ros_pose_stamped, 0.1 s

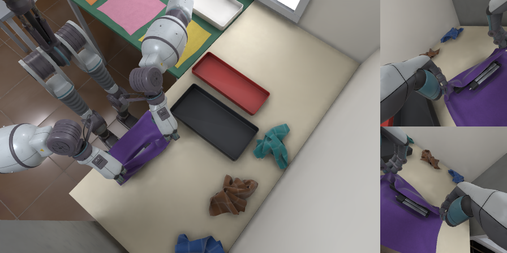R 463 -194 82, 0 0 -100, 100 0 0, 0, tips 22 54 150, 30 67 153, 6 67 153. L 506 32 76, 0 -1 -100, -97 25 0, 0, tips 22 -53 150, 30 -71 154, 6 -68 152. Base. Camera 784 -165 1047, -21 27 -94, 78 63 0
right_pose: {position: {x: 0.4634, y: -0.1943, z: 0.0821}, orientation: {x: 0.708, y: 0.706, z: -0.002, w: 0.000}}
right_gripper: {position: 0.0000}
right_thumb: {thumb_x: 0.0216, thumb_y: 0.0543, thumb_z: 0.1504}
right_index: {index_x: 0.0299, index_y: 0.0665, index_z: 0.1531}
right_middle: {middle_x: 0.0064, middle_y: 0.0674, middle_z: 0.1529}
left_pose: {position: {x: 0.5059, y: 0.0321, z: 0.0757}, orientation: {x: 0.611, y: -0.792, z: 0.004, w: 0.002}}
left_gripper: {position: 0.0000}
left_thumb: {thumb_x: 0.0217, thumb_y: -0.0531, thumb_z: 0.1504}
left_index: {index_x: 0.0299, index_y: -0.0705, index_z: 0.1536}
left_middle: {middle_x: 0.0063, middle_y: -0.0677, middle_z: 0.1521}
base: {forward: 0.0000, left: 0.0000, turn_left: 0.000}

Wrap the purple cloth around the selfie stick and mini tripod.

right_pose: {position: {x: 0.4620, y: -0.1949, z: 0.0821}, orientation: {x: 0.708, y: 0.706, z: -0.002, w: 0.000}}
right_thumb: {thumb_x: 0.0234, thumb_y: 0.0671, thumb_z: 0.1454}
right_index: {index_x: 0.0293, index_y: 0.0570, index_z: 0.1500}
right_middle: {middle_x: 0.0066, middle_y: 0.0634, middle_z: 0.1509}
left_pose: {position: {x: 0.4959, y: 0.0332, z: 0.0772}, orientation: {x: 0.631, y: -0.776, z: 0.004, w: 0.002}}
left_thumb: {thumb_x: 0.0239, thumb_y: -0.0658, thumb_z: 0.1454}
left_index: {index_x: 0.0294, index_y: -0.0595, index_z: 0.1496}
left_middle: {middle_x: 0.0063, middle_y: -0.0660, middle_z: 0.1513}
base: {forward: 0.0000, left: 0.0001, turn_left: 0.000}
